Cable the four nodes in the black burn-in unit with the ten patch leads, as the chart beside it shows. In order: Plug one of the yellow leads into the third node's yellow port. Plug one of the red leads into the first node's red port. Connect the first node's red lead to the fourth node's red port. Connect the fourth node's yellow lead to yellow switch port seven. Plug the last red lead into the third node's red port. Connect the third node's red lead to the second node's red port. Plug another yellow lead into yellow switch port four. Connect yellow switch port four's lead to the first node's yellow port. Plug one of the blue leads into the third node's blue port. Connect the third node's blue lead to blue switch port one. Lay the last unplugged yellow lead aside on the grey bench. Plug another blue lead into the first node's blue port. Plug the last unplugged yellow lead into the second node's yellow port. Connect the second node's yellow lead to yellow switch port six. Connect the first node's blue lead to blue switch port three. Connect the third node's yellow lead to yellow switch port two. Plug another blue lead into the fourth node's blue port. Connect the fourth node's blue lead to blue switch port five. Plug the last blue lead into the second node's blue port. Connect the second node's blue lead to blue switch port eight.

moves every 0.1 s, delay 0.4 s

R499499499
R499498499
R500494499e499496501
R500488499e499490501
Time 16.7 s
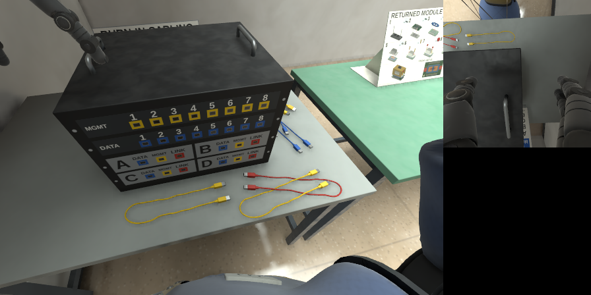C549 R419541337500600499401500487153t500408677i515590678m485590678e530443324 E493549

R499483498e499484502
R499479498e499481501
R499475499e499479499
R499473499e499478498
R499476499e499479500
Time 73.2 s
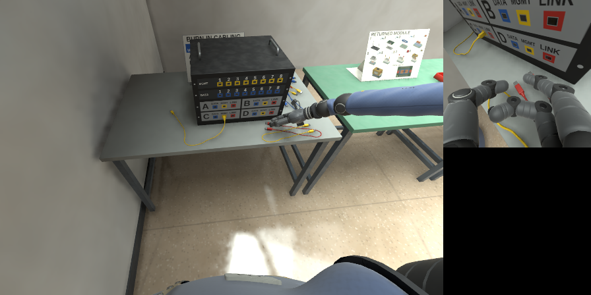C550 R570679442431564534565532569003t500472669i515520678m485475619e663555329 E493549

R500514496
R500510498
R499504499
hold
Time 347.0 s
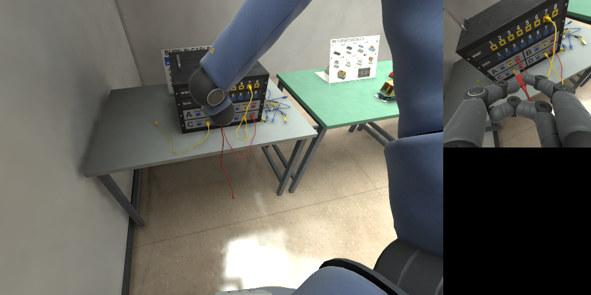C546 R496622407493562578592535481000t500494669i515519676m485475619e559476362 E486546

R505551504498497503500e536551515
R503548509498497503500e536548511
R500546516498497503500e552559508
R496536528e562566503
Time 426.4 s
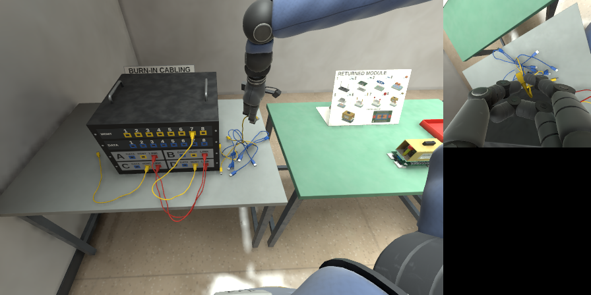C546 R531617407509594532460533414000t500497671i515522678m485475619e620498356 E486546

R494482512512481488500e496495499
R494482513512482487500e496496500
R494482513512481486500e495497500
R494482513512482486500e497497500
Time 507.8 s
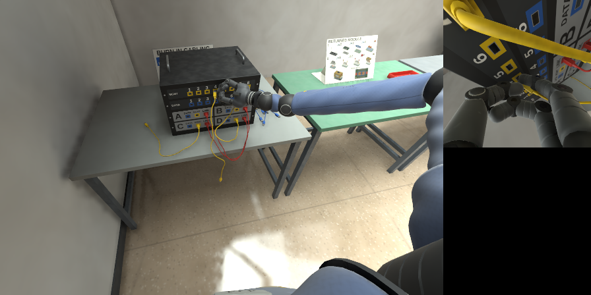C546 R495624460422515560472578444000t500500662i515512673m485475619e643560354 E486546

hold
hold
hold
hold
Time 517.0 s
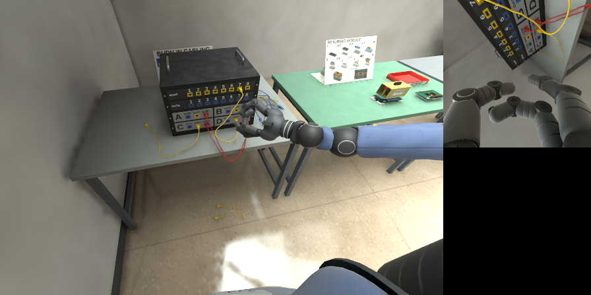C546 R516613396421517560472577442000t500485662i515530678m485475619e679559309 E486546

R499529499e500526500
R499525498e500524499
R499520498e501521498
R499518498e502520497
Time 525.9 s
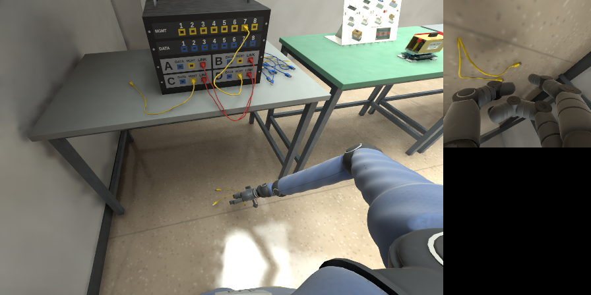C546 R519784401433572520433453442000t500485662i515531678m485475619e618625349 E486546

R500519500e498523499
R500519499e498522500
R500518499e499522500
R499519500e499523500
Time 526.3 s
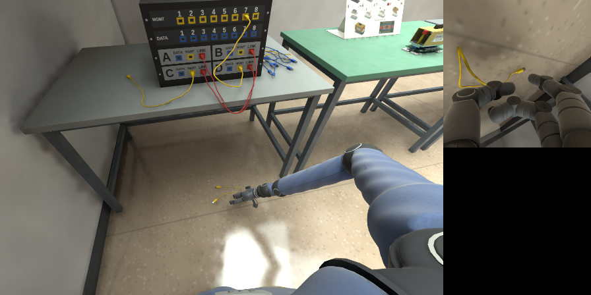C546 R519784401433572520433453442000t500485662i515531678m485475619e618624349 E486546

R500520500e499524499
R500519500e499523499
R500520500e498524499
R500520500e498524500
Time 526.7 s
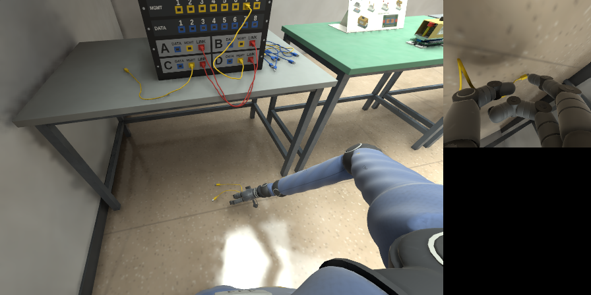C546 R519784401433572520433453442000t500485662i515531678m485475619e618625350 E486546

R500520500e499524499
R500520500e499524499
R500521500e498525499
R500520500e498523499
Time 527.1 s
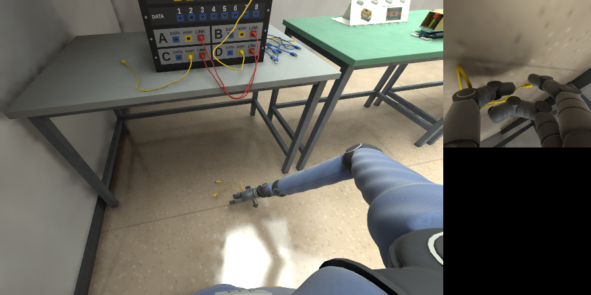C546 R519784401433572520433453442000t500485662i515531678m485475619e618624350 E486546

R499524498e496526499
R497531496e493532498
R497539495i500496500e490538496
R500501500500500500500i500491501
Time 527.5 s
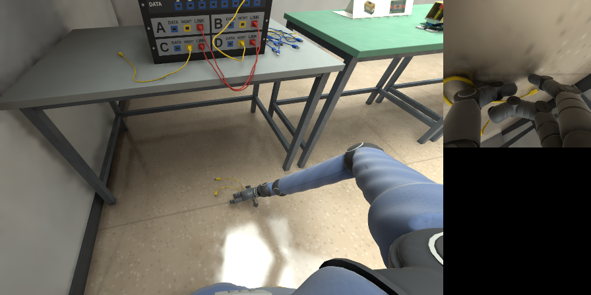C546 R520782402434572521432455442000t500491658i515531678m485475619e619623350 E486546

Ri500489501
Ri500489501
Ri500488499
R500504501i500488498
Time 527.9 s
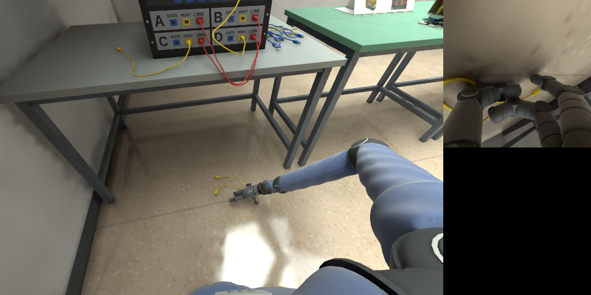C546 R520778404435573521432456442000t500495655i515534678m485475619e621620352 E486546

hold
R500509501
R501516502e494518498
R501527501i500500497e493527498
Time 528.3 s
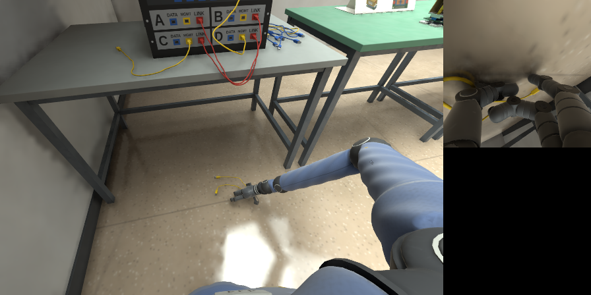C546 R520777403435573521432456442000t500491659i515530680m485475619e622619351 E486546

R500537500i500500497e491535498
R500500500500500500500i500493497e502502500
R499499498500500500500i500484498e498498499
Ri500485500
hold
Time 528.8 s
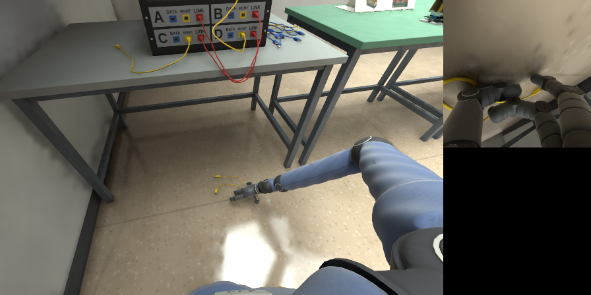C546 R521775405435573521432456442000t500498653i515538678m485475619e623617353 E486546

Ri500495500
hold
R500504500500500501500
hold
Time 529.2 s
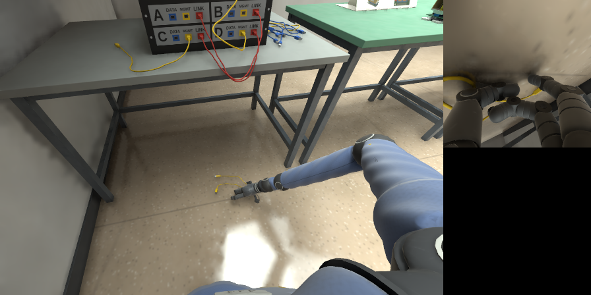C546 R521774404436574521431457442000t500492658i515529676m485475619e624616352 E486546

R498508500498501501500
R496512500494503501500
R492520500489505500500
R488529499485506501500
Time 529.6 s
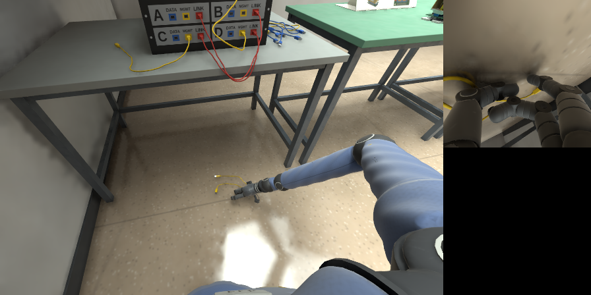C546 R521774404435573521431456442000t500492658i515528676m485475619e624616352 E486546

R483538496483507503500
R500501500500500500500 B500500500
R500499497505497501500
hold
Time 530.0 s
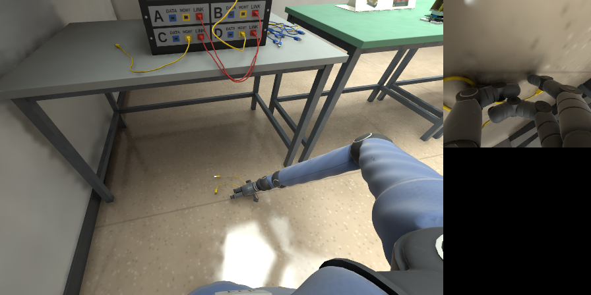C546 R521775406438577518427453450000t500495654i515529676m485475619e622616354 E486546

hold
hold
hold
R496496501e496501501
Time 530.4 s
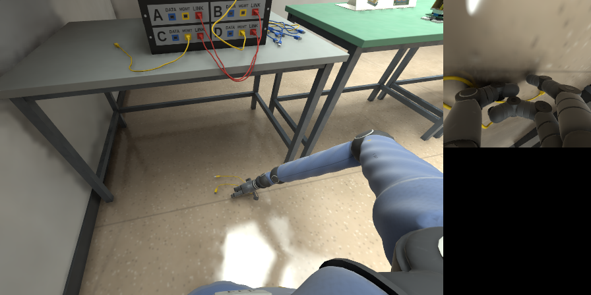C546 R522774405442580516424454453000t500491657i515526676m485475619e622613354 E486546

R497487501
R498477501
R501470500
R501468501
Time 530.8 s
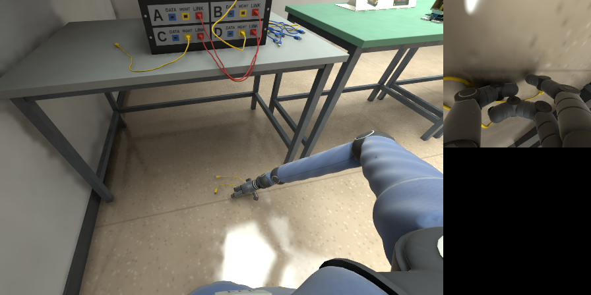C546 R522774406441579517424454454000t500490658i515525676m485475619e622614354 E486546

R501468501
R500469499e511480501
R501468500
R501468500
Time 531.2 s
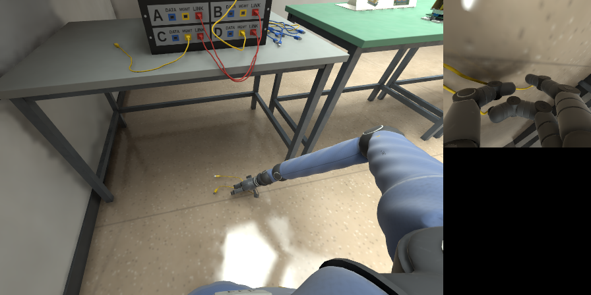C546 R521764406440578517425452454000t500486661i515525676m485475619e626609354 E486546

R501470500
R500472500
R501478500e506488500
R500487500
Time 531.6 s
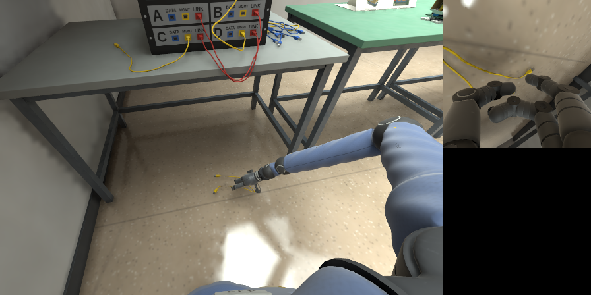C546 R522751406439578517426452454000t500486662i515525676m485475619e632600354 E486546

hold
hold
hold
hold
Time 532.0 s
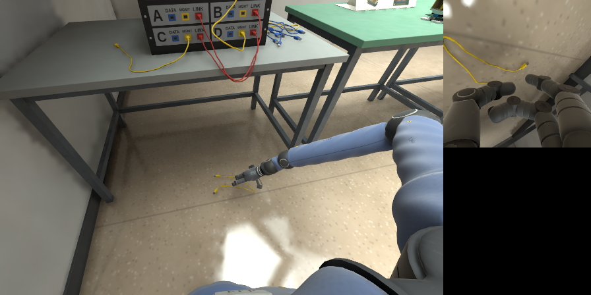C546 R522741406439578516426452454000t500486662i515525676m485475619e637593353 E486546

R500499500
hold
R501499500
hold
R500499500
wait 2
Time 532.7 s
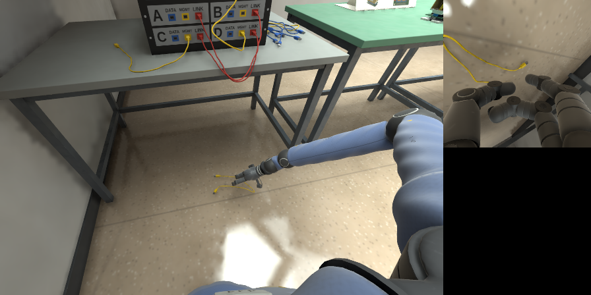C546 R522741406439578516426452453000t500486662i515525676m485475619e638592353 E486546

R500496500498500499500
R500494500495501499500
R499495501494502499500
R499497500494502499500
R499498500496501499500
hold
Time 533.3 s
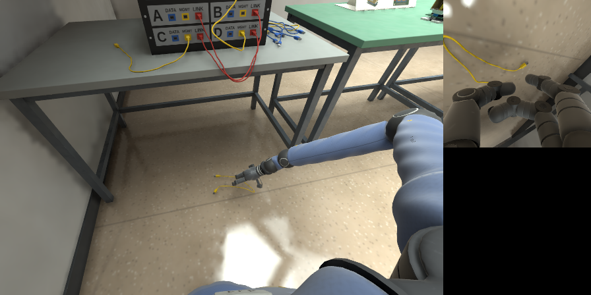C546 R522741406440578515426451454000t500486662i515525676m485475619e637592353 E486546

hold
hold
R500501500
R500507500e498509501
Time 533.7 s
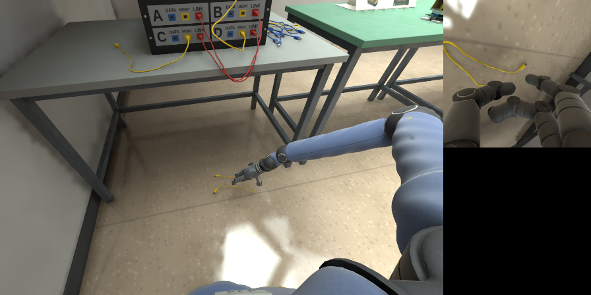C546 R522740406441580510424449460000t500486662i515525676m485475619e636590354 E486546

R500515500e498517501
R500522500e498524501
R500524500e497526501
R500522500e498525500
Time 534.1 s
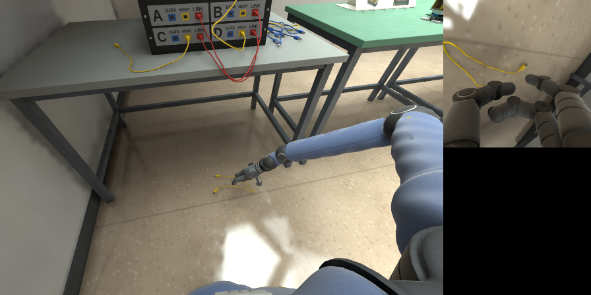C546 R522740406441580510424449460000t500486662i515525676m485475619e636590354 E486546

R500518500e499522500
R500518500e499522500
R500518500e499522500
R500514500e500519500
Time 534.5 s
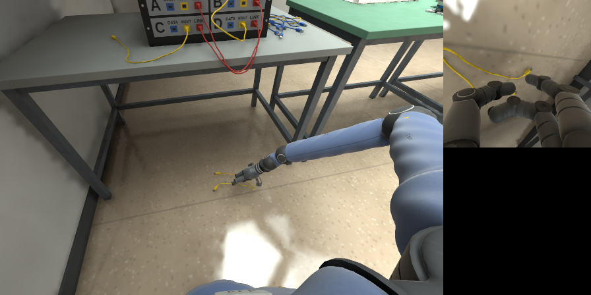C546 R522741406441580510424449460000t500486662i515525676m485475619e635590355 E486546

R500507500e502514500
hold
hold
hold
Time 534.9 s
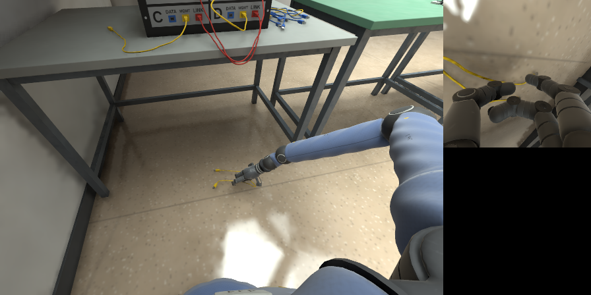C546 R522741406441580510424449460000t500486662i515525676m485475619e635590355 E486546

hold
hold
R497499500497501499500
R493499501493503499500
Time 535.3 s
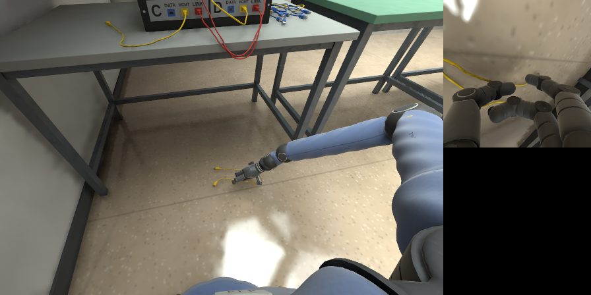C546 R522739406441580510424449460000t500486662i515525676m485475619e636589355 E486546

R489499502489505498500
R487499503486507497500
R484499503484507497500
R484499503483508497500
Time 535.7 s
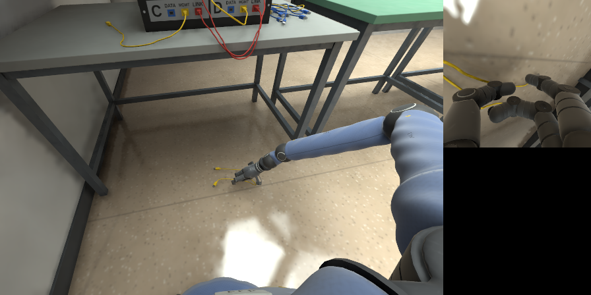C546 R521739406441581508423448462000t500486662i515525676m485475619e635590355 E486546

R484499503483509497500e473503515
R484499503484509497500
R484499504484509496500
R486500503484509495500
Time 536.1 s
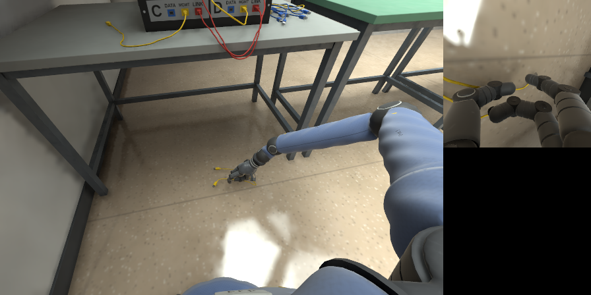C546 R516739407444583497419445481000t500486662i515525676m485475619e628591360 E486546

R486499503485509495500
R486499503485510494500
R486499503485510494500
R486499502486510493500
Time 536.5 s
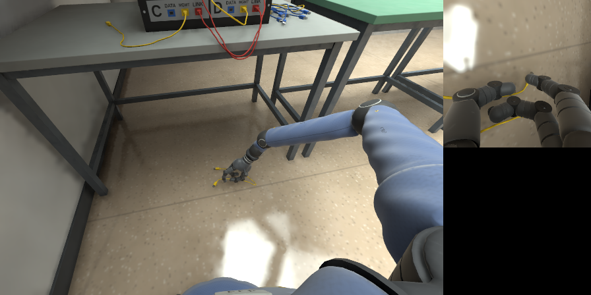C546 R509740408447583484415447506000t500486662i515525676m485475619e618593366 E486546

R487500502486510493500
R487499503486510493500
R488500502486510493500
R488500502487510492500e467506507
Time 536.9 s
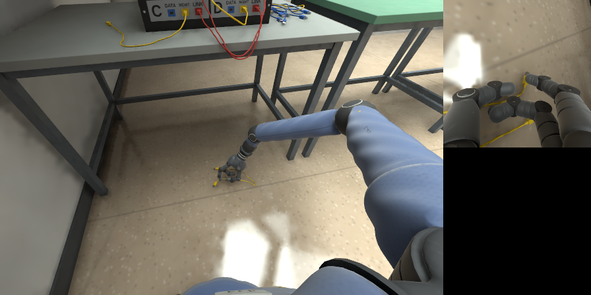C546 R504740409451583473414459530000t500486662i515525676m485475619e607596370 E486546

R488500502487511492500
R489499503488510492500
R490500502487510492500
R489500502487510492500
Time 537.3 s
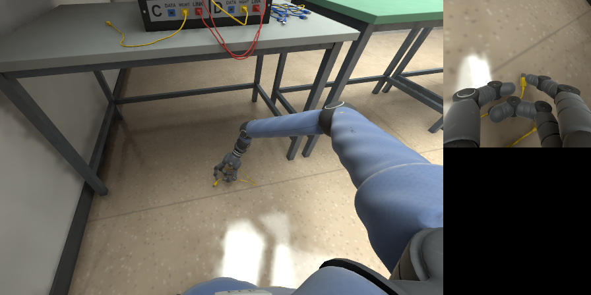C546 R498740409454581463417476550000t500486662i515525676m485475619e595599373 E486546

R491502501487511492500
R493504501487511493500
R496508501488511492500
R498510500489511492500
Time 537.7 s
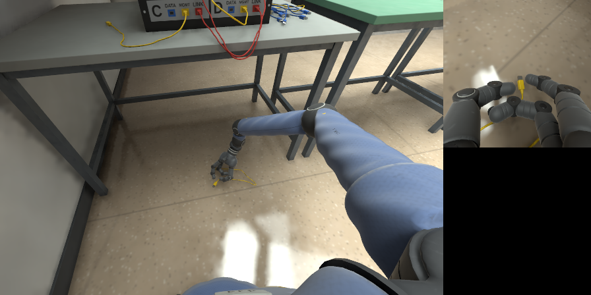C546 R494741411457578454424497565000t500486662i515525676m485475619e583602375 E486546

R500508500492509494500
R500505499494506496500
R500502499497503497500
hold
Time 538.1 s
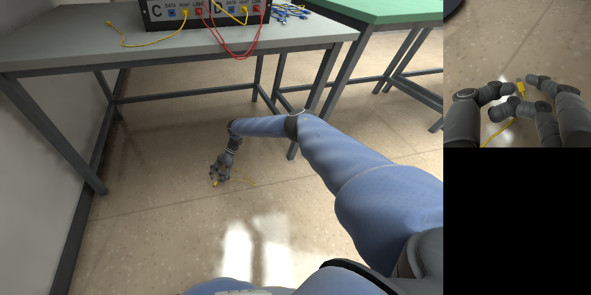C546 R492744411458574447437518575000t500486662i515525676m485475619e568608375 E486546

hold
hold
hold
hold
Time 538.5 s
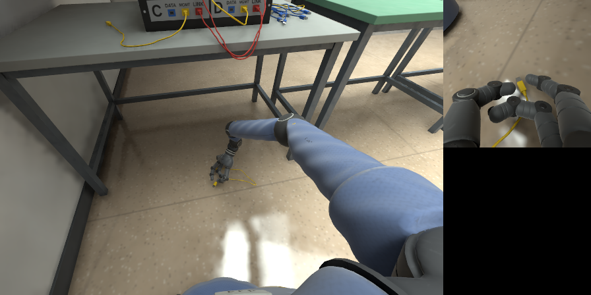C546 R492746411457572445444527579000t500486662i515525676m485475619e560612374 E486546

R501498499
hold
R500498499
hold
R500498499
hold
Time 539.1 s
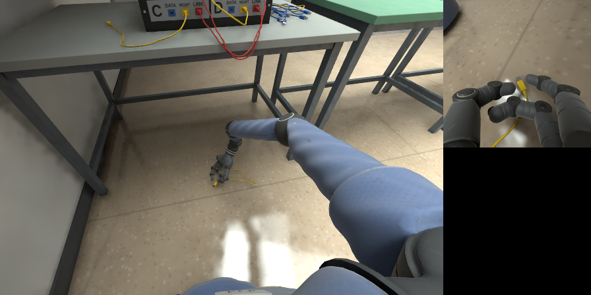C546 R492746411457572445444527579000t500486662i515525676m485475619e560612374 E486546

Rt500487507i500496503
hold
hold
Rt500496502i500498500
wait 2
